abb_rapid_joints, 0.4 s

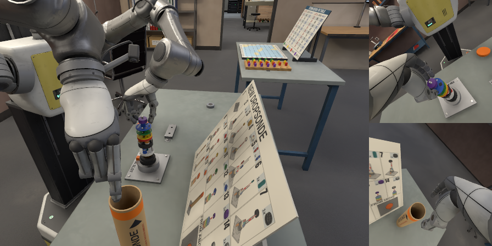R joints 125 67 -124 76 -86 70 -107, 711 -384 312, 0 0 -100, 70 -71 0, 48, tips 11 7 134, 16 95 135, 7 47 80, -11 43 71. L joints 118 22 -123 67 -9 85 52, 540 -76 211, 1 1 -100, 96 27 1, 35, tips 14 -25 134, 26 -76 135, 7 -76 135, -11 -44 71. Torso joints 596. Base. Camera 933 -574 566, -37 77 -52, 90 43 -1
T_ROB_R: MoveAbsJ [125.2,66.7,-124.2,76.1,-86.4,69.7,-107.1], vmax, fine, tool0;
T_ROB_R: g_MoveTo 48.3;
T_ROB_R: Set_thumb [11.4,6.8,134.3];
T_ROB_R: Set_index [15.8,95.3,135.4];
T_ROB_R: Set_middle [6.9,47.4,79.9];
T_ROB_R: Set_ring [-10.7,43.1,70.9];
T_ROB_L: MoveAbsJ [117.5,22.4,-122.9,66.9,-8.8,84.9,52.2], vmax, fine, tool0;
T_ROB_L: g_MoveTo 34.7;
T_ROB_L: Set_thumb [14.4,-25.2,133.8];
T_ROB_L: Set_index [25.5,-76.2,135.3];
T_ROB_L: Set_middle [6.5,-75.9,135.5];
T_ROB_L: Set_ring [-10.7,-43.5,71.1];
Set_torso [595.9];
Set_base [0.0,0.0,0.0];

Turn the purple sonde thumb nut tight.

T_ROB_R: MoveAbsJ [125.2,66.8,-124.2,76.1,-86.4,69.7,-107.1], vmax, fine, tool0;
T_ROB_R: g_MoveTo 47.9;
T_ROB_R: Set_thumb [11.0,6.9,134.3];
T_ROB_R: Set_index [15.9,94.8,135.3];
T_ROB_R: Set_middle [6.2,47.4,79.7];
T_ROB_R: Set_ring [-10.7,43.1,71.0];
T_ROB_L: MoveAbsJ [122.6,35.4,-127.2,91.5,2.5,45.9,83.9], vmax, fine, tool0;
T_ROB_L: g_MoveTo 32.7;
T_ROB_L: Set_thumb [14.3,-26.8,133.8];
T_ROB_L: Set_index [25.5,-74.2,135.3];
T_ROB_L: Set_middle [6.5,-73.4,135.5];
T_ROB_L: Set_ring [-10.7,-43.6,70.8];
